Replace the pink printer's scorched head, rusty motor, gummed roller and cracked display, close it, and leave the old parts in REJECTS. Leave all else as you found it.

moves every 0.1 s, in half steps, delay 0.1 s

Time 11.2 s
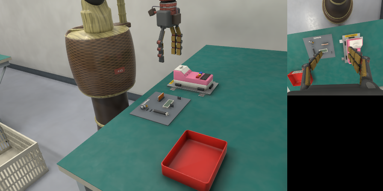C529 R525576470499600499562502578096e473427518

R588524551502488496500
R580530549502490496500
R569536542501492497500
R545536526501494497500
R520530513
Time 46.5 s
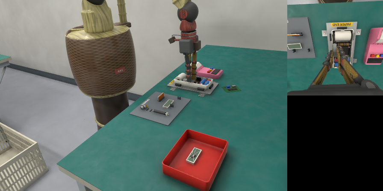C529 R546606478505600497554500584013e494451514

hold
hold
R498484501
R497470499
R499458494
R501456483
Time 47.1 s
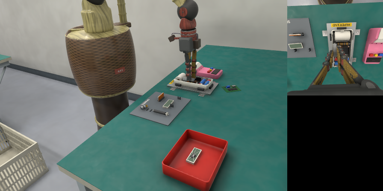C529 R546603478505600497554500584013e492448515

R511462453502500503500
R520474422
R525490404503502505500
R523500401503502505500
R521510409502500503500
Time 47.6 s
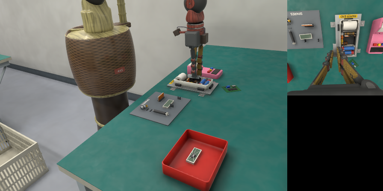C529 R550596463502600499554500584013e493450508

R516522427
R507542458
R500556486497500499500
R497560499
R497552502
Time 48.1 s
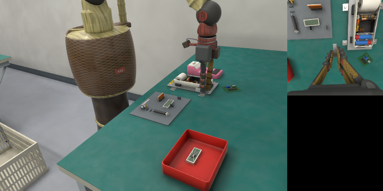C529 R554605446500600501554500584013e498462497

R497538502
R498520501
R497508502
R497498502500500500510
R497498502500500500506
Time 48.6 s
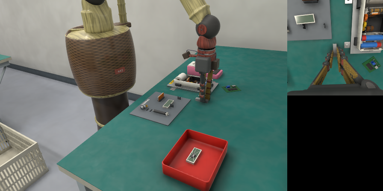C529 R554615446500600500554500584013e501468495

hold
hold
hold
hold
hold
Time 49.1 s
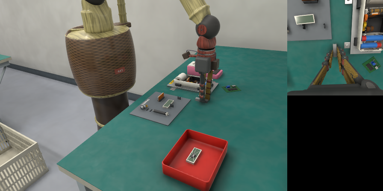C529 R554615446500600500555500584019e501469495

hold
hold
R497486499
R497472499
R498454501
R497444502500500500495
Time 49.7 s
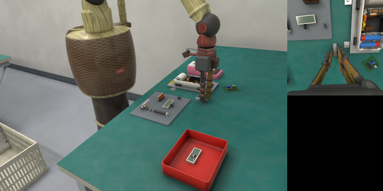C529 R554611446500600500554500584019e500465496

R497438507500492500500
R494444518500482500500
R492458533502464499500
R489472547503446501500
R487482555501438502500
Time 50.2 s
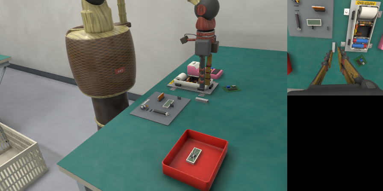C529 R554599450500600500541500591019e496456501

R488486557500436500500
R489490558502436499500
R488494560502436499500
R487496558500436500500
R488498557500436500500
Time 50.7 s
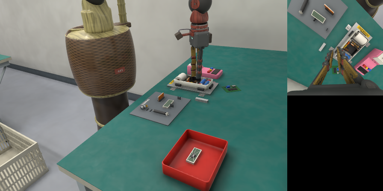C529 R551596466500600500482500598014e494449509

R488502557503436501500
R488504557503438501500
R488508552500440500500
R488514550500442500500
R490518537502458499500
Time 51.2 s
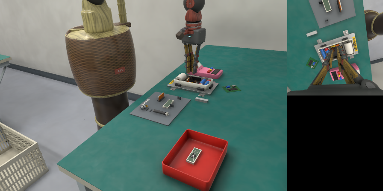C529 R548598481500600499430500571014e494446517

R493516523502476499500
R495510510
hold
hold
hold
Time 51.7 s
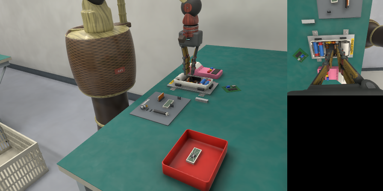C529 R547602487500600500416500554014e495447519

R497510499
R497524499
R497528502
R497522502
R496510500
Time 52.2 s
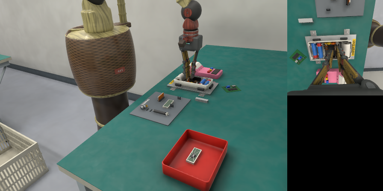C529 R547608487500600500416500554014e497451517

R497500499
hold
R498496501500500500486
hold
hold
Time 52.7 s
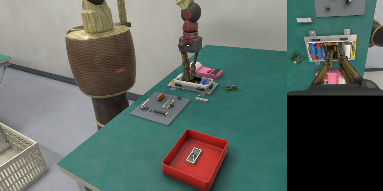C529 R547608487500600500416500554014e498451517

hold
hold
hold
hold
hold
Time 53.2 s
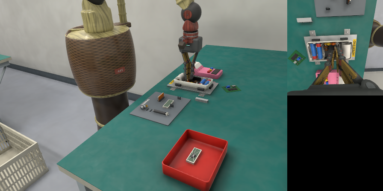C529 R547608487500600500416500554004e498451517

hold
hold
R497486499
R497472499
R498452501
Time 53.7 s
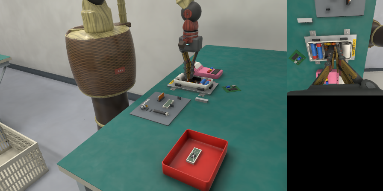C529 R547607487500600500416500554003e497451517

R496438498
R495436477500500500500
R495440451
R495452423499500498500
R494464407497500499500
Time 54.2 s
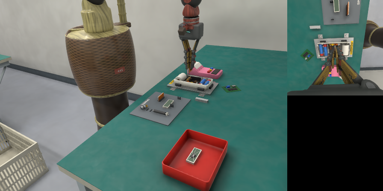C529 R547591480501600500416501554003e491443518

R493474401497500499500
R493478398494500499500
R492484397
R491486399494500499500
R492488397
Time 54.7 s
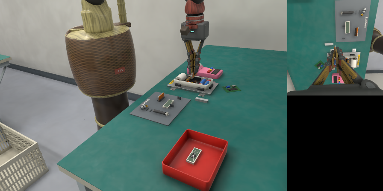C529 R546586451501600498416502554003e488444507

R492492397496500498500
R492494397496500498500
R492496397494500499500
R492498397494500499500
R493500398494500499500
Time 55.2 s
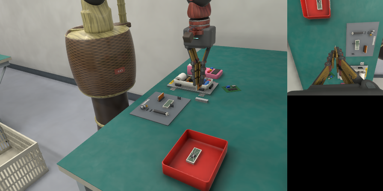C529 R544585420502600495416505554003e488454490

R491502399496500498500
R490504398495500496500
R492508397
R493510398494500499500
R494516400494500499500
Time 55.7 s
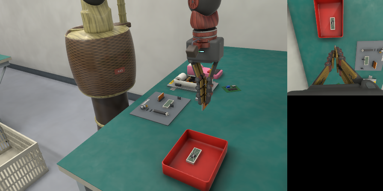C529 R543587394504600493416507554003e488466478

R494522403
R493532413496500498500
R493540429493500497500
R495538458
R498528485
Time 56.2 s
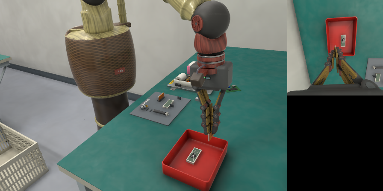C529 R541597369505599490416510554003e488491463

R500512500
R499502506500500500500
hold
hold
hold
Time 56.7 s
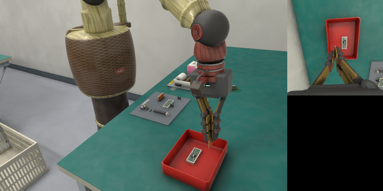C529 R541599369505599489416510554003e488493462

hold
R499496506
Re503528501
hold
hold
hold
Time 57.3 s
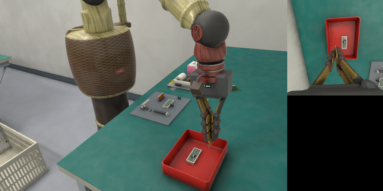C529 R541600369505599489416510554003e488493463

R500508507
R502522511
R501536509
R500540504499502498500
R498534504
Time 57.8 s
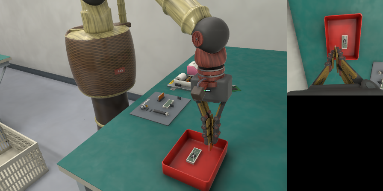C529 R542604370505599490416510554003e489496463

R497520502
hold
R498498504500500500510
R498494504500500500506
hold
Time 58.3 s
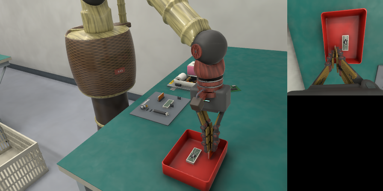C529 R542610370505599489417510554003e489500462

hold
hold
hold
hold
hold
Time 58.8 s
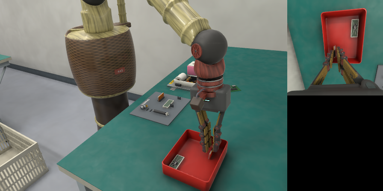C529 R542610370505599489417510554012e489500462

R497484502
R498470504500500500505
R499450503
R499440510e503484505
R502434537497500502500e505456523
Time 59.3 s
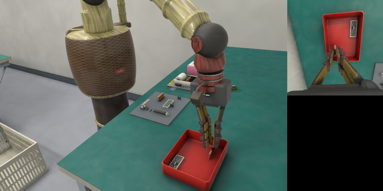C529 R542605371505599489417510554012e489496463

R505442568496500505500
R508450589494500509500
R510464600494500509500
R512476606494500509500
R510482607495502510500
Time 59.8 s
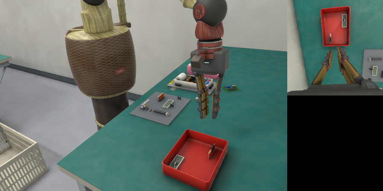C529 R544591388501599484416510554017e489473476

R508484608495502510500
R508488608494500509500
R508490608494500509500
R508492608495500510500
R509496605495500510500
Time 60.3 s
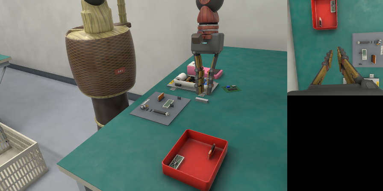C529 R547588418493597477416507554017e492458495

R509498605494502509500
R509500605494502509500
R510502607494500509500
R510508607494500509500
R507510606494500509500
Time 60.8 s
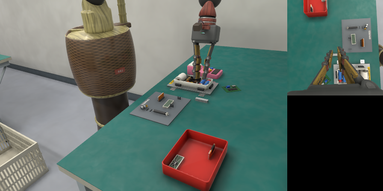C529 R550589447485594470416504554017e497453512

R506514605494502509500
R509520601495502508500
R507534590495500508500
R506544574497500507500
R500546545
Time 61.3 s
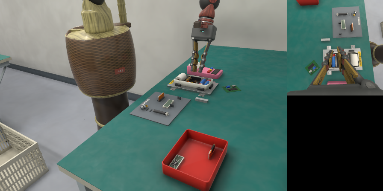C529 R553595475478590464416501554017e503454527

R498536515
R498518501
R497504499
hold
hold
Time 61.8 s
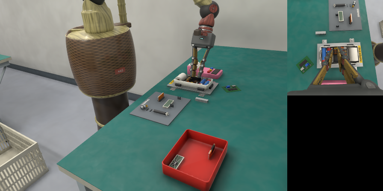C529 R554603481476590464416500555017e508460529

hold
hold
R499496498
R498496497
hold
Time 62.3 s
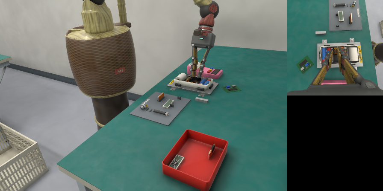C529 R554603481476590464416500555017e508460529

hold
hold
R497506502
R497518502
R497522502
R497518502
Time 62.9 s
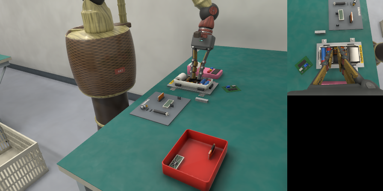C529 R554607481476590464416499555017e509462528

R496514500
R496512500
hold
hold
R498502501500500500492
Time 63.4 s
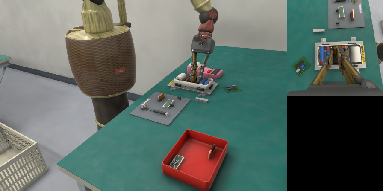C529 R554610481476590464416500555017e510464528

hold
hold
R496500500
hold
hold
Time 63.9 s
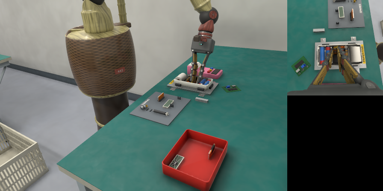C529 R554610481476590463416500555015e510464528

R497500499
R497500499500500500495
hold
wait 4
R497488499
R497474499
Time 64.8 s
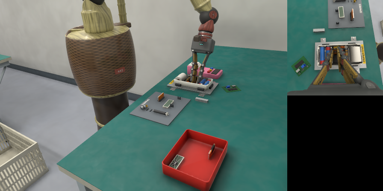C529 R554610481476590463416500555014e510464528

R497450499
R493436497
R489432474
R481440443
R476454416
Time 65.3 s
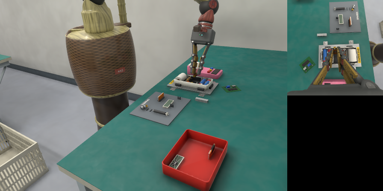C529 R553597479476590463416500554014e505456528

R473466404
R470476399
R470480399
R470482399
R468486400
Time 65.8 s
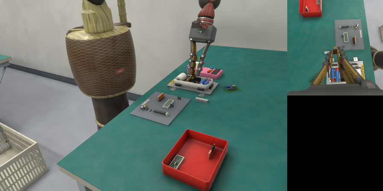C529 R546589453476590464416499555014e499453516

R469490397
R469492397
R469494397499500498500
R469496397
R469496397
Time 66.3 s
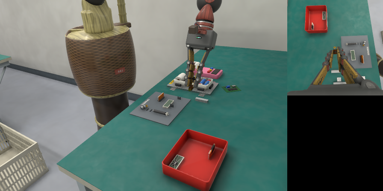C529 R538587424476590464417499555014e495456502

R469500397
R471502396
R471506396
R470508399
R470512399
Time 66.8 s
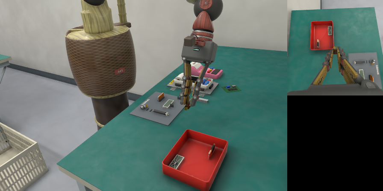C529 R530588395476590465417499555014e492465486

R470516399
R471522400
R475530410
R479538424
R486540455
